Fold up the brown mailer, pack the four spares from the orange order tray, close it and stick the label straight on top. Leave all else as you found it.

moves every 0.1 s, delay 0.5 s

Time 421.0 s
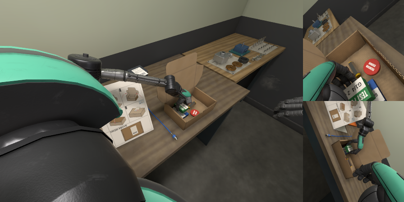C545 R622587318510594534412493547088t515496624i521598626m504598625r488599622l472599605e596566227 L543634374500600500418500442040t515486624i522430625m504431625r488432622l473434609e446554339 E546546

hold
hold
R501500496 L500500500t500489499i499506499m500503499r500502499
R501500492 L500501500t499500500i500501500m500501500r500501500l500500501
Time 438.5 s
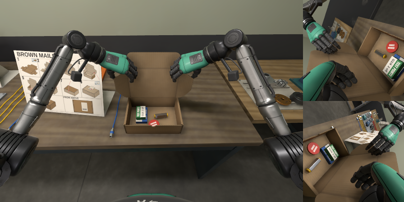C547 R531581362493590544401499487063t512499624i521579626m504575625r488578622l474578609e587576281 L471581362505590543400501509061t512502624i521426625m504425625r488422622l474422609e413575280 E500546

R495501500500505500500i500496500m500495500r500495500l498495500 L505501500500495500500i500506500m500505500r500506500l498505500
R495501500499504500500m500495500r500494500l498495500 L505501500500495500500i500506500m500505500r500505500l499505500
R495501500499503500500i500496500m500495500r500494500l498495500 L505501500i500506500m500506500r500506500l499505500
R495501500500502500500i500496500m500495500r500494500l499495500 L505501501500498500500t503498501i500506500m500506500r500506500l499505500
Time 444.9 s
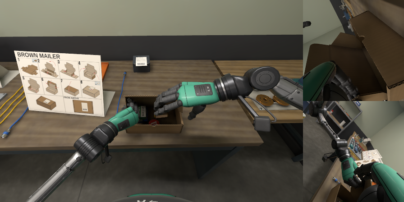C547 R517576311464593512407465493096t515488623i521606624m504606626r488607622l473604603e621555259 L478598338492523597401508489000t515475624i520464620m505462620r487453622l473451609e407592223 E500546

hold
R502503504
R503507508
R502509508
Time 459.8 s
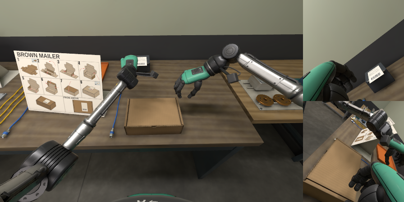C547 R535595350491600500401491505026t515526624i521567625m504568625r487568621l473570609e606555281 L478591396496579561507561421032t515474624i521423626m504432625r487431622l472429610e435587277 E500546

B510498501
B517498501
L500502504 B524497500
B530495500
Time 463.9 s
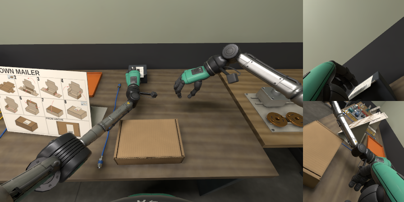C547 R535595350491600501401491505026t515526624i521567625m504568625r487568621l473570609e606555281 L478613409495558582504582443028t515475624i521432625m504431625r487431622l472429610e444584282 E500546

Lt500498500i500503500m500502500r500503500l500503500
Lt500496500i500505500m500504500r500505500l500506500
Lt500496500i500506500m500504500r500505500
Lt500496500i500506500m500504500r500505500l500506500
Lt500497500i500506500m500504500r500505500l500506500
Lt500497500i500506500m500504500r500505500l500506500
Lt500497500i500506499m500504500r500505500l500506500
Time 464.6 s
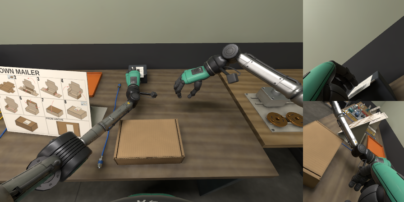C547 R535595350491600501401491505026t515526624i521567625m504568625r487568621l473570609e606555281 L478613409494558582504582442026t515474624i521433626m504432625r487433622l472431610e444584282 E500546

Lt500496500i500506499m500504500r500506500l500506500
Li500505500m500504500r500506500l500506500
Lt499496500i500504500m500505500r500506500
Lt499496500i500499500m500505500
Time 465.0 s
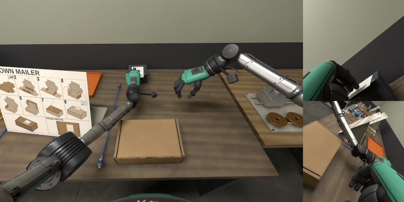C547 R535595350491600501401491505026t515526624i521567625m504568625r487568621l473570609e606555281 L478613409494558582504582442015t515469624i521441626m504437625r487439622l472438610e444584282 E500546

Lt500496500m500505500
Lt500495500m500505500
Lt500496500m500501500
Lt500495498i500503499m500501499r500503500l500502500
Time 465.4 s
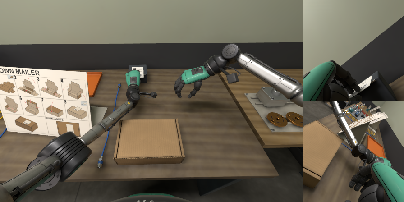C547 R535595350491600501401491505026t515526624i521567625m504568625r487568621l473570609e606555281 L478613409494558582504582443006t516466624i521446626m504442625r487446622l472446610e444584282 E500546

Lt501491497i500505499m500502498
L499500501r501502499
L499496501t501490497i500504499m500503499r501503499l500502500
L499491501500500500500
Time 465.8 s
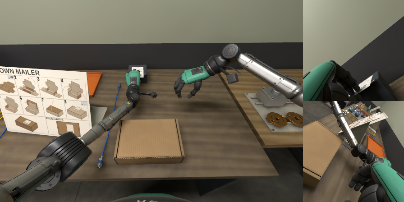C547 R535595350491600501401491505026t515526624i521567625m504568625r487568621l473570609e606555281 L478613409494558582504582443003t515464625i521445625m504446626r487449622l472447610e444584282 E500546

L500486500t501490496i500504498
L500482497t500490497i499505498m500502499
L501475490i499506498m500503499
L501468483
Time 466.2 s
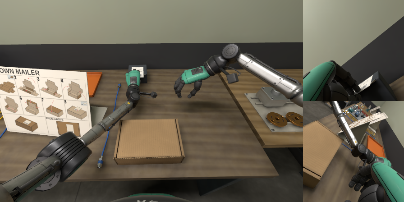C547 R535595350491600501401491505026t515526624i521567625m504568625r487568621l473570609e606555281 L478613409494558582504582443001t515463624i521447625m504446625r487450622l472449610e444584282 E500546

L500464478t500493498e480508487
L502464475i500507497e477504490
L507472470501500500500
L513479464503500500500
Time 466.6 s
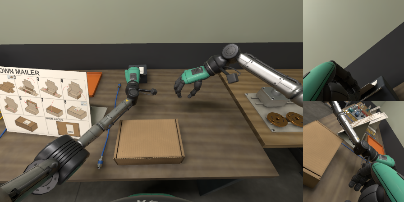C547 R535595350491600501401491505026t515526624i521567625m504568625r487568621l473570609e606555281 L478606408494558582504582443000t515459623i521448625m504447625r488452622l472450610e442585280 E500546

L516486459504500500500
L517490455504501500500
L518494454505501500500
L518497454505500500500
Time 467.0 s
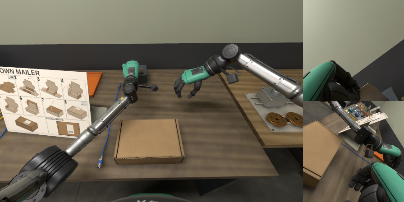C547 R535595350491600501401491505026t515526624i521567625m504568625r487568621l473570609e606555281 L479592398494557582504582443000t515459624i521448625m503448625r488452621l472450610e435589275 E500546

L518499454505500500500
L519500453504501500500
L519502453504501501500
L518504453505501500500
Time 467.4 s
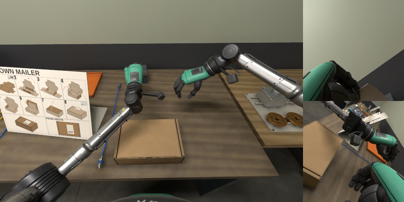C547 R535595350491600501401491505026t515526624i521567625m504568625r487568621l473570609e606555281 L485586381495553585503585447000t515459624i521448625m503448625r488452621l472450610e432594265 E500546

L518505455505501500500
L517505457504501500500
L515505464503500500500e499502485
L511505473503500500500e499501491
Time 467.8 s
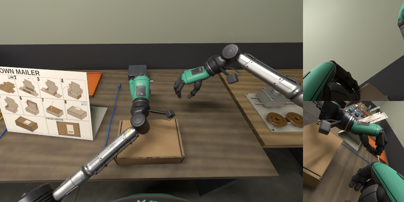C547 R535595350491600501401491505026t515526624i521567625m504568625r487568621l473570609e606555281 L493586361496548588503588452000t515459624i521448625m503448625r488452621l472450610e431599253 E500546

L506503485
hold
L501500500
hold
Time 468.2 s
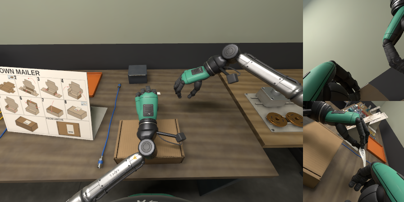C547 R535595350491600501401491505026t515526624i521567625m504568625r487568621l473570609e606555281 L500588343497543590502590457000t515459624i521448625m503448625r488452621l472450610e431601243 E500546

hold
hold
B496501500
B485502500
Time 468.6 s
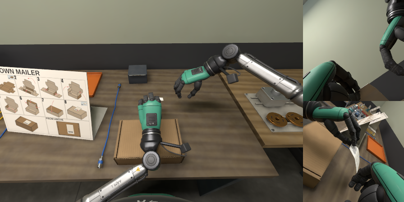C547 R535595350491600501401491505026t515526624i521567625m504568625r487568621l473570609e606555281 L502589338497541591502591459000t515459624i521448625m503448625r488452621l472450610e431601240 E500546

B469505500
B456507499
B448508499
B447508499
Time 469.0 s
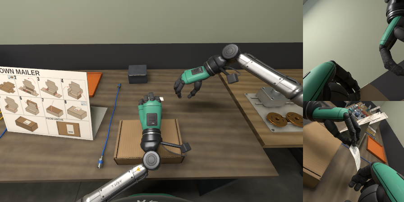C547 R535595350491600501401491505026t515526624i521567625m504568625r487568621l473570609e606555281 L503589338497541591502591459000t515459624i521448625m503448625r488452621l472450610e431602240 E500546

B452507500
B463506500
B479503500
hold
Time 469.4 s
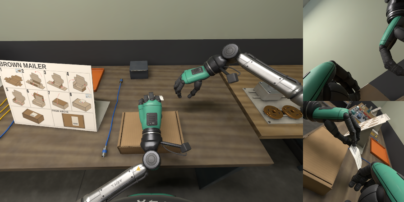C547 R535595350491600500401491505026t515526624i521567625m504568625r487568621l473570609e606555283 L503589338497541591502591459000t515459624i521448625m503448625r488452621l472450610e431601242 E500546

hold
Lt500494498i499508497m501504498
hold
hold
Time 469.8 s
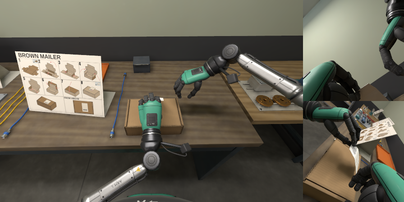C546 R535595351491600501401491505026t515526624i521567625m504568625r487568621l473570609e606555284 L503588338497540591502591460000t515459624i521448625m503448625r488452621l472450610e431602243 E500546

hold
hold
hold
R494503502500499498500 L505507501502499500500
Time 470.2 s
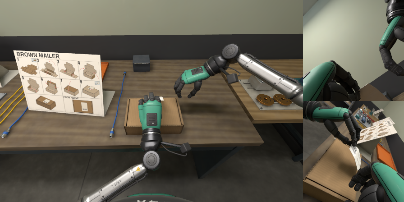C547 R535596350491600500401491505026t515526624i521567625m504568625r487568621l473570609e606555280 L503589337497541591502591459000t515459624i521448625m504448625r488452621l472450610e431601239 E500546

R486506501500498496500 L510513499504497500500
R480508501500498495500 L512517498505497501500
R476510502500498494500 L511518497504497501500
R472513503499497493500 L507519496502498500500
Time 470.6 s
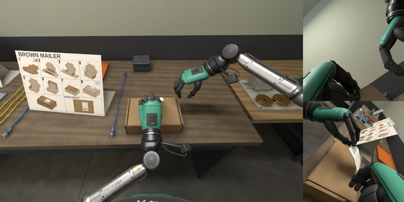C547 R535595351491600501401491505026t515526624i521567625m504568625r487568621l473570609e606555281 L503589338497541591502591459000t515460624i521449625m504448625r488452621l472450610e431602240 E500546

R470515502499497493500 L503519495
R471516500500498495500 L501520494500500500500
R473515498 L500520493
R478514496 L500518494
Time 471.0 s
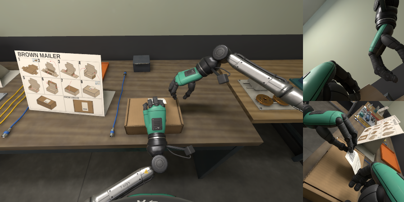C547 R529598351497600501400497502026t515526624i521567625m504568625r487568621l473570609e602556284 L506594338493536593502593464000t515460624i521449625m504448625r488452621l472450610e435602241 E500546

R483512497 L501515496
R490510498 L501509498
R495509499
R499508500
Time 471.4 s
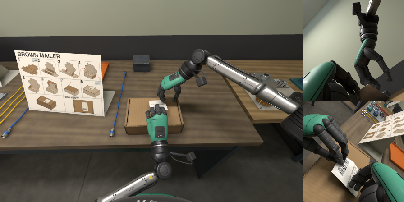C547 R518605351505600499400505498026t515526624i521567625m504568625r487568621l473570609e593558291 L508602335492534594503594466000t515460624i521449625m504448625r488452621l472450610e437602241 E500546

R500509500i500501500 Lt501492497m500502499r500501499
R501510500500500499500 L500499501
R502510500i500503501 L500499502
R503509500i500504501 L500499502i500504498m499500500
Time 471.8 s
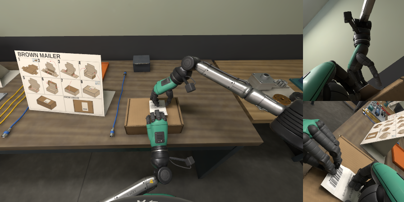C547 R511609350505600500400505499026t515526624i521567625m504568625r487568621l473570609e588560292 L508608334492534594503594466000t515460624i521449625m504448625r488452621l472450610e437602240 E500546

R503509500
Ri500505501
Ri500506502 Lm501500500r501504498
Ri500507502m499502502 Lt500492498i499503499m501500500r501503499
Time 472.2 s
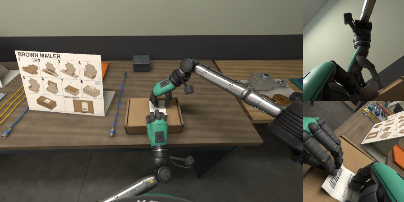C547 R510611350504600500400504498025t515526624i521565624m504567624r487568621l473570609e588561292 L508608335492535593503594466000t515462624i521450624m504449625r487451622l472450610e437602241 E500546

L500499500t500497500i500501500r500501500
Ri500508502 L500498500t500501500i500499500m499500500r500499500l500499500
Ri500508502 L500496501t500501500m499499500r500499500l500498500
Ri500509502m500502502 L500494501t500502499i500498500m499497500r500497500l500497500
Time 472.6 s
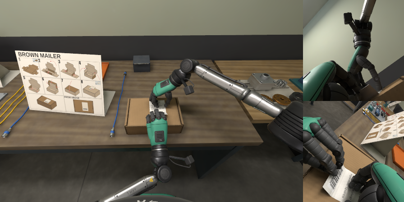C547 R510611351504600500400504498024t515526624i521564624m504567624r487568621l473570609e588562292 L508608335492535593503594466000t515462624i521450624m503449625r487450622l472450610e438602241 E500546

L500493499t500501499i500497500m500496500r500497500l500497500
Ri500510502 L500492498t500502499i500492500m500492500r500493500l500493500
L500490496t500503498i500489500m500490500r500487500l499487500
Ri500511502m500502503 L500488495i500490501l500488500
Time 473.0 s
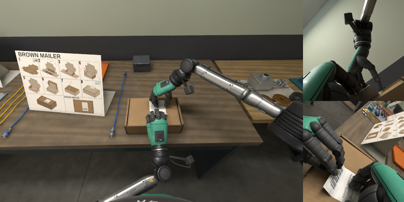C546 R510611351504600500400504498025t515526624i521565625m504567625r487568621l473570609e588562292 L508607335492534594503594466000t515464625i521450624m504449625r487450622l472450610e437602241 E500546

Rm500503503 L501487492r500493499l500491500
Ri500511502 L501485490t499492497i500497501m501498501
L502484487t499488497
Rm499505502 L502483484t499484496
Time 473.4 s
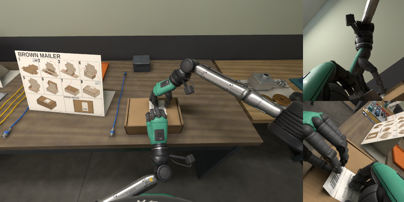C547 R510611350504600500400504498025t515526624i521565625m504567625r487568621l473570609e588562292 L508605335492535593503594465015t516474626i521445624m503443625r487444622l472444610e437602241 E500546

Rm499505502 L500483480t500481497
Ri499505501m499505502 L494486478t501492500
Ri500503501 L484489481
Ri500502501 L475492485t500502502
